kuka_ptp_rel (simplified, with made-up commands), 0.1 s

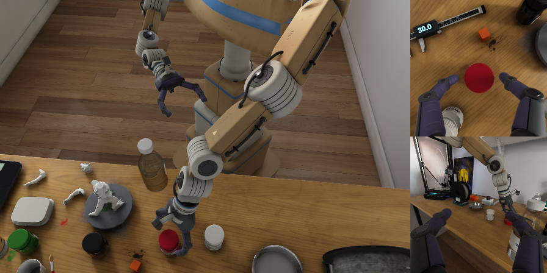R joints 16 13 -48 90 -29 9 108, 339 109 220, 23 97 0, 97 -23 0, 100, tips 0 -58 146, 0 58 146. L joints 77 19 -126 39 -30 7 -144, 601 338 65, 43 0 -90, -1 -100 0, 75, tips 0 46 146, 0 -45 146. Torso joints 640. Camera 682 577 882, -38 -43 -82, -74 67 0

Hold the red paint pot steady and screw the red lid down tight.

R: GRIP(100.2)
L: PTP_REL {A1 0.32, A2 0.17, A3 0.03, A4 0.41, A5 -0.19, A6 -0.09, A7 0.03}
L: GRIP(73.7)
